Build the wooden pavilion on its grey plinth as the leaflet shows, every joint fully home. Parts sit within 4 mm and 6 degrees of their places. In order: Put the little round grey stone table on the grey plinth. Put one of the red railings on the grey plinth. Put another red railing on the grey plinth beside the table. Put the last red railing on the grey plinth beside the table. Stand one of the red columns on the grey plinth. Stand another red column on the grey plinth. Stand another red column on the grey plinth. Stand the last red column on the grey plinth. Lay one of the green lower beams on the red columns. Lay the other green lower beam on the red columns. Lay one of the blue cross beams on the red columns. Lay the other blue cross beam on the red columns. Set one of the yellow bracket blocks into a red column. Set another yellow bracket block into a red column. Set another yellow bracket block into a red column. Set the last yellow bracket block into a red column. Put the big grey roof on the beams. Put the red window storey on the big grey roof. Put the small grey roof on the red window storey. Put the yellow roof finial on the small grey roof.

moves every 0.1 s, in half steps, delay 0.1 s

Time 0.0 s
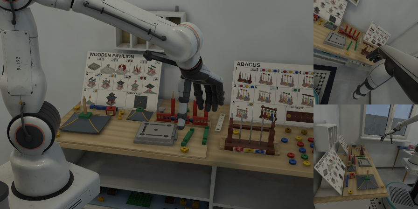C522 R532609500500600500552500585136t521485675i530648677m506649678r482650673l460647646e423511461

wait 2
Ri501500500m501500500r500485502l500497502
Ri503500500m502500500r501441491l502469509
Rm503500500r502416458l509424494
Ri503501500r503428424l511413455
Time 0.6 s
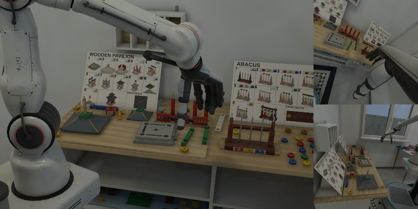C522 R532610500500600500552500585136t521485675i532648677m507649678r483610671l461628653e423511461

Rr501466433l506444432
Rr501493464l502483451
Rr501500491l501500480
Ri500499500r501500497l501501493
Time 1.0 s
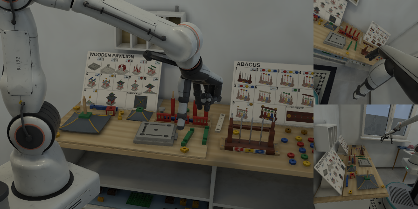C522 R532609500500600500552500585136t521484675i534648677m509649678r485557596l469554591e423511461

R500498500t500506502i500494501m500494500
Rt500511502i500489501m500488500
Rt500511501i500492499m500488500l500501499
R498498501t500511500i500496498m500488500
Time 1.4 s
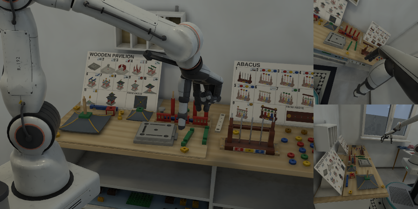C522 R532609500500600500552500585125t522492677i534637680m509641678r486557594l470555585e423511461

Rt500509499i500495498m500488500
Rt500511500i500490500m500488500
Rt500512500i500488500m500488500
Rt500512500i500487500m500488500
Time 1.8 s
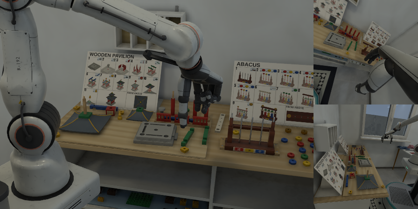C522 R532609500500600500552500585100t522505677i533628678m509626678r486557594l469556585e423511461

Rt500511500i500488500m500488500 B503500500
Rt500510500i500488500m500488500 B514499500
R500500500t500510500i500488500m500488500 B529498500
Rt500510500i500488500m500488500 B543497500
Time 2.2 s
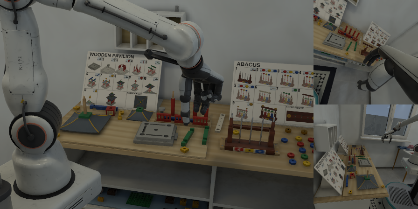C522 R533609501500600500552500585075t522517677i533614678m509613678r486557594l469556585e424511463

Rt500509500i500489500m500495500 B553497500
Rt500510500i500495500m500495500 B554497500
Rt500501500 B550497500
Rt501512498i499493499m500490498r500501497l501500498 B539497500
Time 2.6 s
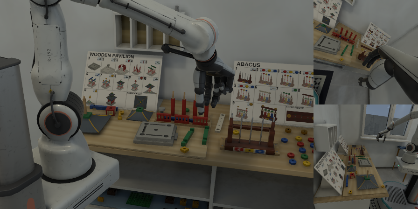C522 R547609521500600500552500585049t522530677i533601678m509602678r486557594l469556585e436511480

Rt500502500i500499500m500499500r500501500l501500500 B525498500
Rt500510498i500496499m500496499r500500499l501500499
Rt499498501i501503501m500504501r500500502l500500501
Rr500500501
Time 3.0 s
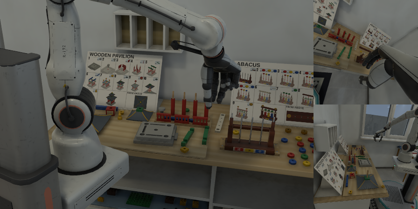C522 R552609528500600499552501585039t522537676i533597677m509597677r486557593l470556584e443511490

hold
hold
Rt500499500
hold
hold
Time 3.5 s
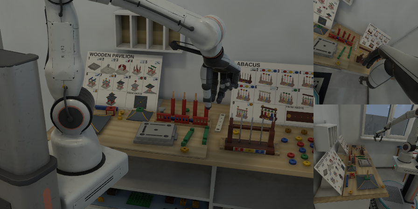C522 R552609528500600500552500585045t521534677i534600679m509599678r486557594l469556585e443511490

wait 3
Re497510499
R500498500e494516499
Re493518500
Re493518500
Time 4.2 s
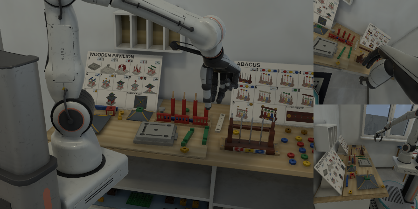C522 R552609528500600500552500585045t521534677i534600679m509599678r486557594l469556585e442513490

Re493522500
Re493524500
Re493528500
R498496501e493530500
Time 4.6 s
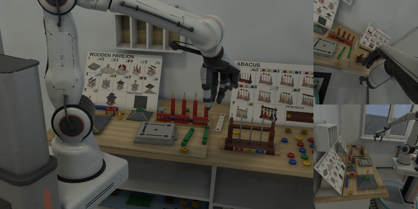C522 R552609528500600500552500585045t521534677i534600679m509600678r486557594l469556585e441518490

Re493534500
Re493536500
Re494538499
Re494538499
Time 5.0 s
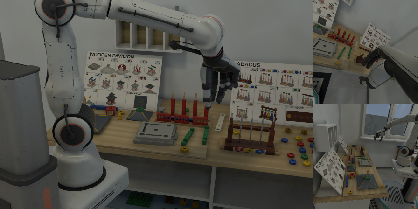C522 R552609528500600500552500585045t521534677i534600679m509600678r486557594l469556585e439525489

Re496540500
Re497540499
Re497542499
Re497542499
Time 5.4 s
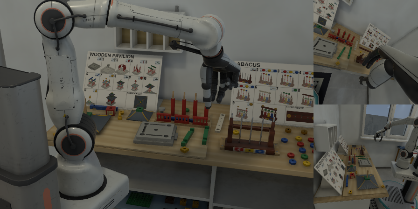C522 R552609528500600500552500585045t521534677i534600679m509600678r486557594l469556585e437533489

Re500542500
Re500542500
Re500542500
Re502542499
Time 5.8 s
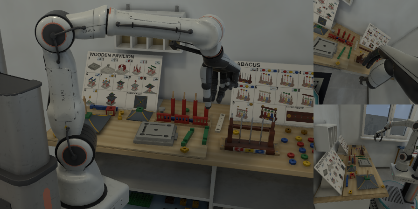C522 R552609528500600500552500585045t521534677i534600679m509600678r486557594l469556585e437542489

Re503542501
Re504542500
R499500498e504542500
Re506542501
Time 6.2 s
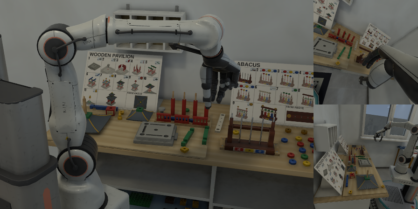C522 R552609528500600500552500585045t521534677i534600679m509600678r486557594l469556585e437551489

Re507542500
Re507542500
Re507542500
Re510542501
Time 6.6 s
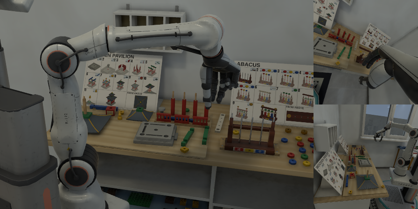C522 R552609528500600500552500585045t521534677i534600679m509600678r486557594l469556585e438560489

Re510540501
R500500500e510540501
Re510540501
Re512538500
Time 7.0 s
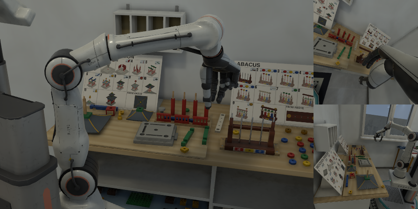C522 R552609528500600500552500585045t521534677i534600679m509600678r486557594l469556585e440569489

Re510534501
R498502501e510528501
Re507524500
Re507518500
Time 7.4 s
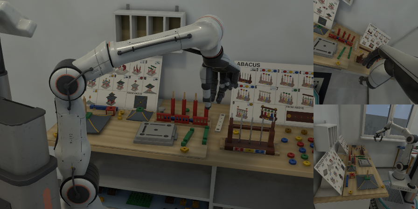C522 R552609528500600500552500585045t521534677i534600679m509600678r486557594l469556585e442577490

Re507516500
hold
Re504510500
hold
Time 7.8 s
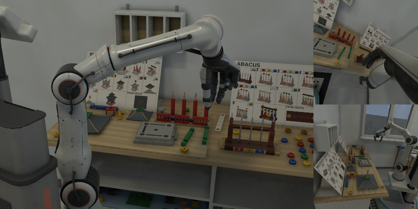C522 R552609528500600500552500585045t521534677i534600679m509600678r486557594l469556585e443580490

hold
hold
hold
R496494509500498500500
R492490524500494500500
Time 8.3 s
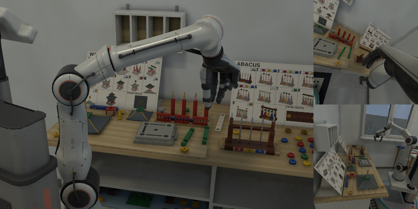C522 R552609528500600500552500585045t521534677i534600679m509600678r486557594l469556585e443581490

R485498547500488500500
R477512569500482500500t500499500m500501500
R471526585500480500500
R467534594502478499500
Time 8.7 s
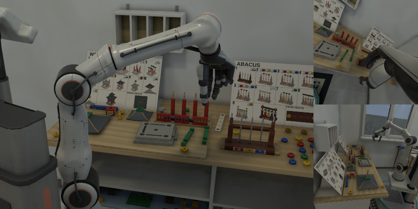C522 R549609537500600499545501590045t521533677i534600679m509600678r486557594l469556585e444581490

R466536597502476499500
R468534596503476501500
R466536600503476501500
R467538598503476501500
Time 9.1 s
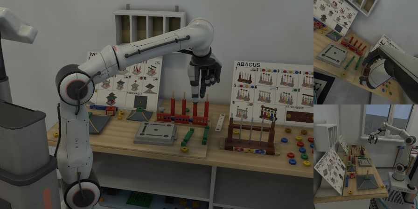C522 R542617558500600499528501596046t521533677i534600679m509600678r486557594l469556585e446581491

R467536594503476501500
R468536596504476500500
R466534597504476500500
R467536594503476501500
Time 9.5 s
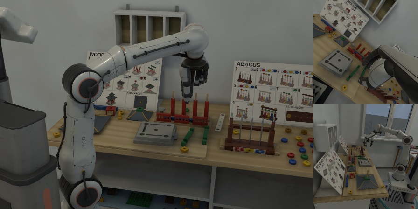C522 R535625579500600498510502599046t521533677i534600679m509600678r486557594l469556585e451582495

R467538598503476501500
R467536598504476500500
R466536600504476500500
R466536597503476501500
